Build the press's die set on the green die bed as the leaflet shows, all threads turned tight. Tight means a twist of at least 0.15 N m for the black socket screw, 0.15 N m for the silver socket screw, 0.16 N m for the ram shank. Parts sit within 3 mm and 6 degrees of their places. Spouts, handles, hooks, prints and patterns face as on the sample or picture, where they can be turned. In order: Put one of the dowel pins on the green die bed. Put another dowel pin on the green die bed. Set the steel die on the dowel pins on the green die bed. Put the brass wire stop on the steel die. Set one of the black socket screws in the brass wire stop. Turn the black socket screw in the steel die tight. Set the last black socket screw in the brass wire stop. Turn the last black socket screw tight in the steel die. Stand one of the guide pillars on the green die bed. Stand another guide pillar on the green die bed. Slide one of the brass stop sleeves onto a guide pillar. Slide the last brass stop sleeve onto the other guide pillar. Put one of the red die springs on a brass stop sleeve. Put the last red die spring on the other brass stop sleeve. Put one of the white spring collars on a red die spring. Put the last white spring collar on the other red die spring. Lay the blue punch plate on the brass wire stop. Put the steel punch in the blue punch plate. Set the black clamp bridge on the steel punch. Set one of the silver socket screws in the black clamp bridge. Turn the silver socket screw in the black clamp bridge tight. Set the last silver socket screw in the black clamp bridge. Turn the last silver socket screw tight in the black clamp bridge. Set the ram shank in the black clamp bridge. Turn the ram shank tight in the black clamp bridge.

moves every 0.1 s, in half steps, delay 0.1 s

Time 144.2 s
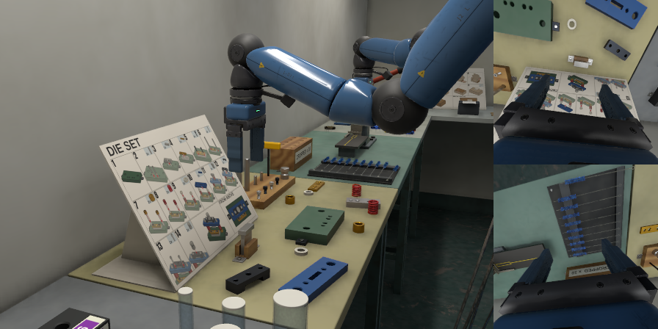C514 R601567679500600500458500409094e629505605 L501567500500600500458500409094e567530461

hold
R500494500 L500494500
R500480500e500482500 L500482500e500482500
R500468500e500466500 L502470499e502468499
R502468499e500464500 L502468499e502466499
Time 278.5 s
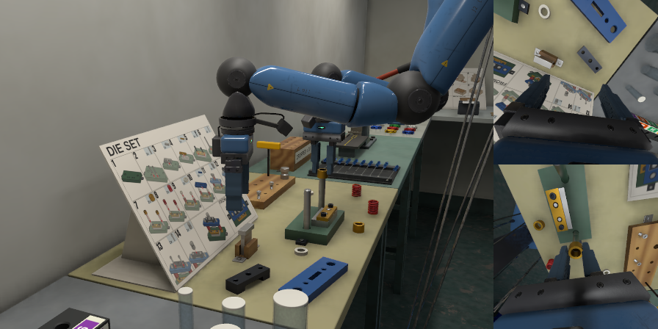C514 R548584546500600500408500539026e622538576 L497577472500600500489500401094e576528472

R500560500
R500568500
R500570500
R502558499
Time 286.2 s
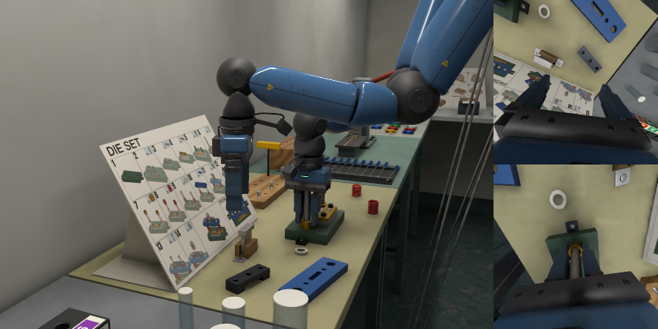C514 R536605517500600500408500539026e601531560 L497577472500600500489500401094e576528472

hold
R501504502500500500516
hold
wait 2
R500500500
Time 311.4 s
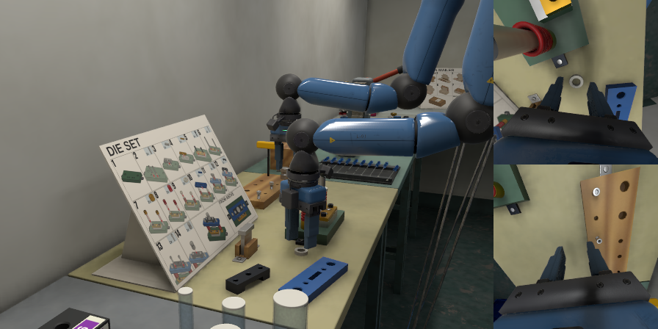C514 R530592589500600500408500539042e609536582 L530609496500600500560500420047e607537476

R500500500
L500506500
L502518499
L502524499
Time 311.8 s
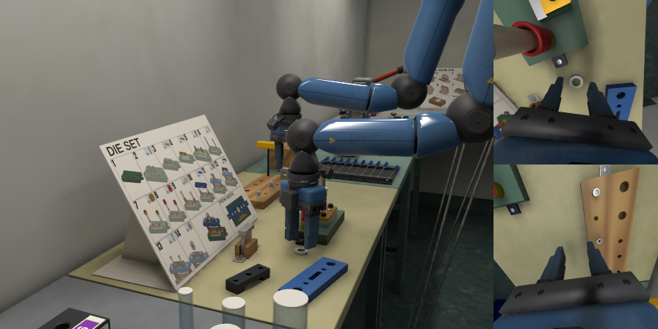C514 R530592589500600500408500539042e610536581 L530609495500600500560500420047e607537476

L500524500
L499516498500500500460
L500506500500500500460
L500500500500500500460
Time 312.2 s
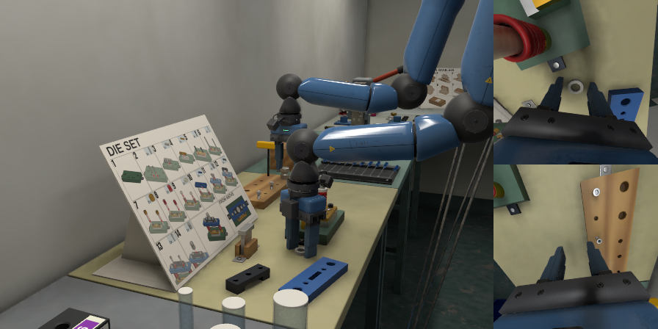C514 R530592589500600500408500539042e610536581 L531614495500600500560500420047e606537476

L500500500500500500463
hold
hold
L500486500
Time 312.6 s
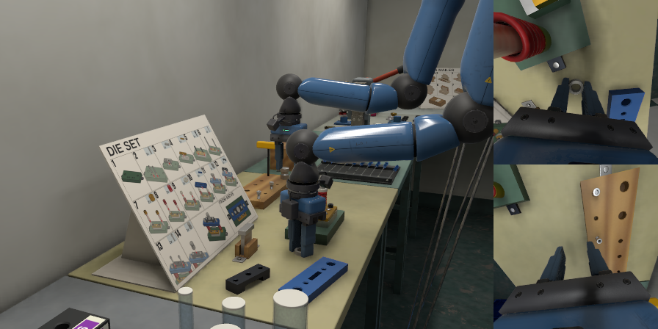C514 R530592589500600500408500539042e610536581 L530614495500600500560500420027e606537476

L500466500
L503440505
L505414511
L506398522
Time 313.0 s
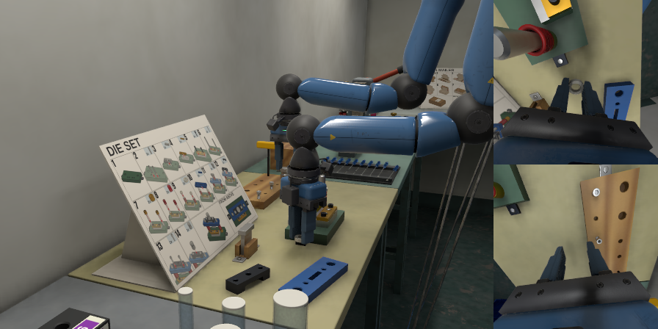C514 R530592589500600500408500539042e610536581 L531604496500600500560500420027e607537475

L507394535
L510404548
L515420559
L515450563
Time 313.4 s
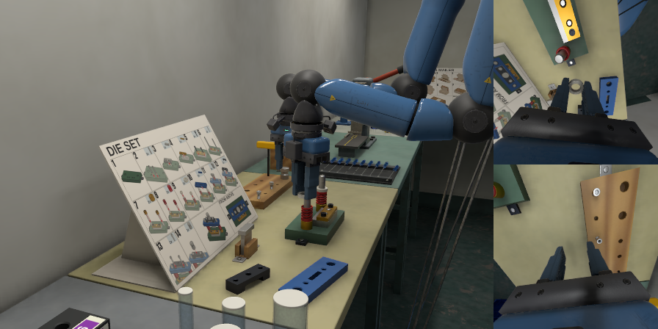C514 R530592589500600500408500539042e610536582 L533583505499600500560500420027e607537477

L513484560
L511512545
L508528525
L504526510
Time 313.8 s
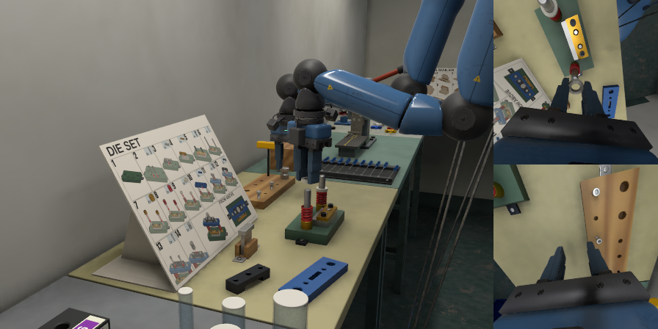C514 R530592589500600500408500539042e610536582 L535581516500600499560499420027e605537480

L501512502
hold
L500500500
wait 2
L500502500
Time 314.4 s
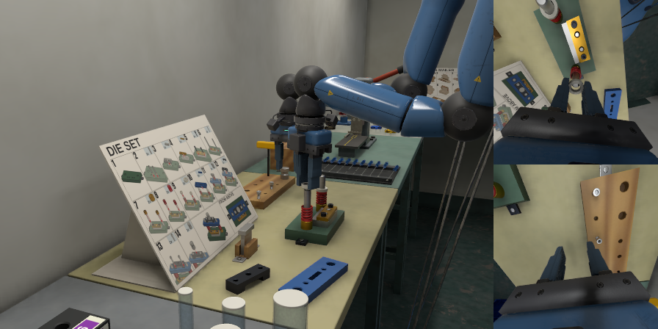C514 R530592589500600500408500539042e610536581 L536583517500600500560500420027e605537480

L500506500
L502512499
L502522499
L500532500
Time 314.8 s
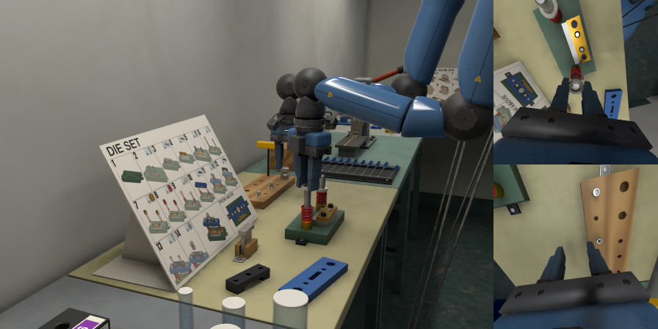C514 R530592589500600500408500539042e610536581 L536585517500600500560500420027e606537479

L500538500
L500542500
L500534500
hold
